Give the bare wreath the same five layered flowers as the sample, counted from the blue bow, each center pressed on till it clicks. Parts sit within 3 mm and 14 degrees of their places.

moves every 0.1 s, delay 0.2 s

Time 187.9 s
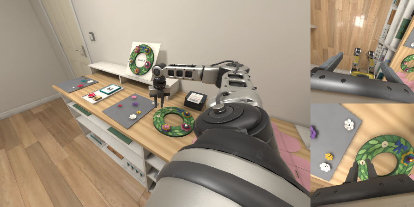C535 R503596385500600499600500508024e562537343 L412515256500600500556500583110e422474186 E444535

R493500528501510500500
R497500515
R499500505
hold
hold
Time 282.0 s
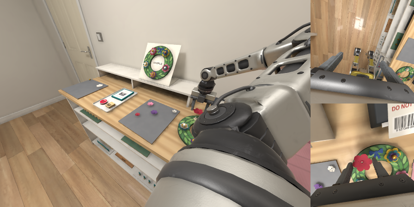C535 R561597369499600500583501445057e587506313 L412515256500600500556500583110e422474186 E444535

hold
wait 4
R499500501
hold
hold
hold
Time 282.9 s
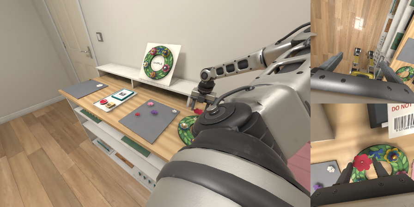C535 R561597370500600500583500445057e587506313 L412515256500600500556500583110e422474186 E444535

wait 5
R496504495
R493509490
R494511490
R497511494
R498511497
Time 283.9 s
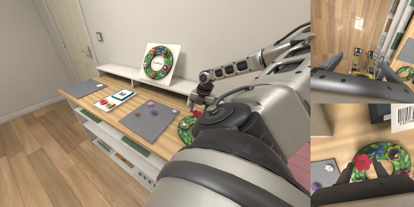C535 R559600367500600500583500445057e587506313 L412515256500600500556500583110e422474186 E444535

R499510499
R500510500
R501510501
hold
R500502500
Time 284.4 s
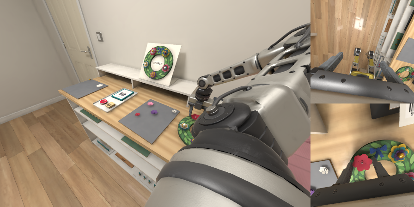C535 R558606366500600500583500444057e586507316 L412515256500600500556500583110e422474186 E444535

hold
hold
hold
R500500500500500500507
hold
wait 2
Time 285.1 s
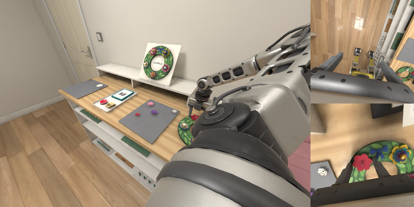C535 R558606366500600500583500445064e586508316 L412515256500600500556500583110e422474186 E444535

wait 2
R500488500
R497478501500499500497
R485474508500497500500
R473477516500494500497
R462485521499490500500
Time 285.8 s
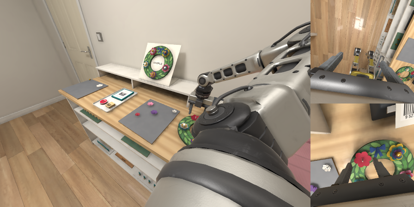C535 R557600367500600500584500446061e586506314 L412515256500600500556500583110e422474186 E444535

R457493524500486500497
R455497525500484500500
R454499525500483500497
R454500525500482500500
R454500526500482500500
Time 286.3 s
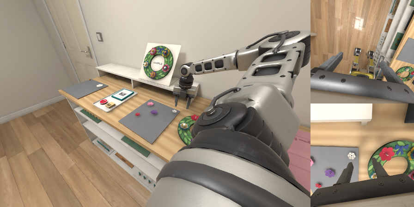C535 R533594380500600500595500469052e578516329 L412515256500600500556500583110e422474186 E444535

R455499526501482501500
R454499525501483501500
R454500525501484500500
R455502525500486500500e451537520
R457505524500488500500
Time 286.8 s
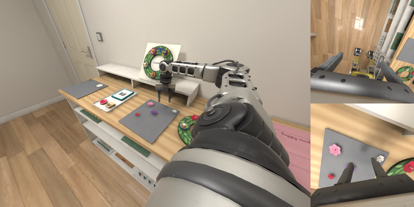C535 R511594392500600499600500498052e566534341 L412515256500600500556500583110e422474186 E444535

R461507522501489500500
R472512515
R484514510
R494510505
R498503502501500500500
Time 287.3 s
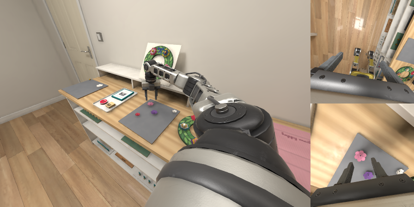C535 R492599403500600499599500516052e539549349 L412515256500600500556500583110e422474186 E444535

hold
hold
hold
R501508500
R501516501501500500500
R500519501
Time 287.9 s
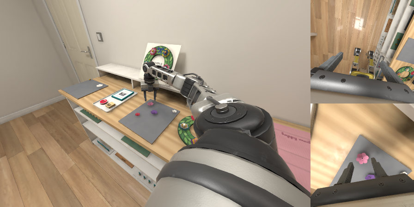C535 R491600403500600500599500516052e538550349 L412515256500600500556500583110e422474186 E444535

R500516500
R500509500
R500503500
hold
R500500500500500500497
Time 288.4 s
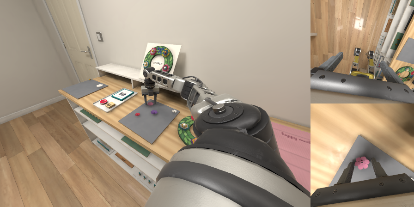C535 R491607404500600500599500516052e538552349 L412515256500600500556500583110e422474186 E444535

hold
hold
R500500500500500500497
hold
R500500500500500500497
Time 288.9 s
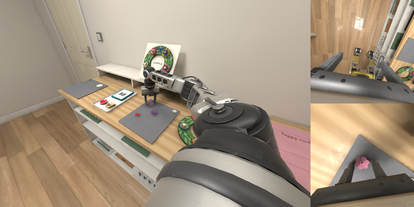C535 R491607404500600500599500516046e538552349 L412515256500600500556500583110e422474186 E444535

hold
R500500500500500500497
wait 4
R500489500
R503478498500501500500
R515474492500503500500
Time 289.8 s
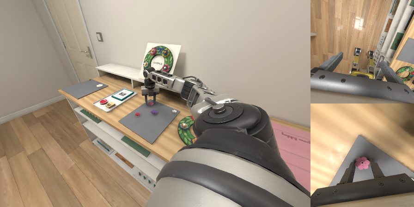C535 R491606404500600500599500516043e538552349 L412515256500600500556500583110e422474186 E444535

R529478484500507500500
R539485479500511500500
R544491476499513500500
R545495475499515500500
R545496474499517500500
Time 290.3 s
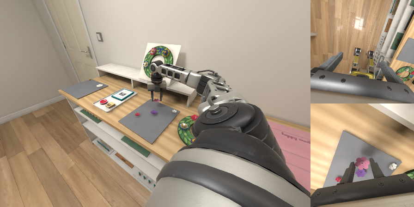C535 R507596395500600501600500502043e558542345 L412515256500600500556500583110e422474186 E444535

R546497474499518501500e537450474
R546497475499518501500
R546497475499518501500
R546497474499518500500
R546497475499516500500
